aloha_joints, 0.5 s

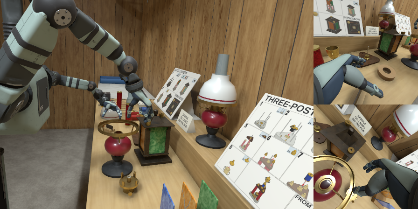R joints 150 16 42 109 42 -24 1, 477 -94 251, -26 7 -96, 97 -1 -26, 54, tips 12 6 104, 20 73 106, 6 73 105, -8 34 55. L joints 131 101 38 98 37 -41 -66, 400 364 109, -10 -81 -57, -99 13 -1, 81, tips 13 10 103, 18 -89 104, 3 -90 105, -11 -90 102. Torso joints 710. Base. Camera 345 -840 502, 25 93 -25, 97 -24 8
[2.281, 1.764, 0.664, 1.702, 0.653, -0.719, -1.144, 1.00, 0.013, 0.010, 0.103, 0.018, -0.089, 0.104, 0.003, -0.090, 0.105, -0.011, -0.090, 0.102, 2.614, 0.275, 0.730, 1.903, 0.737, -0.411, 0.019, 0.68, 0.012, 0.006, 0.104, 0.020, 0.073, 0.106, 0.006, 0.073, 0.105, -0.008, 0.034, 0.055, 0.710, 0.000, 0.000, 0.000]

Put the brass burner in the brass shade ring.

[2.281, 1.762, 0.661, 1.699, 0.651, -0.721, -1.144, 1.00, 0.013, 0.010, 0.103, 0.018, -0.089, 0.104, 0.003, -0.089, 0.105, -0.011, -0.090, 0.102, 2.665, 0.548, 0.594, 2.080, 0.561, -0.309, -0.595, 1.00, 0.013, -0.011, 0.103, 0.020, 0.089, 0.105, 0.006, 0.089, 0.105, -0.008, 0.034, 0.054, 0.710, 0.000, 0.000, 0.000]
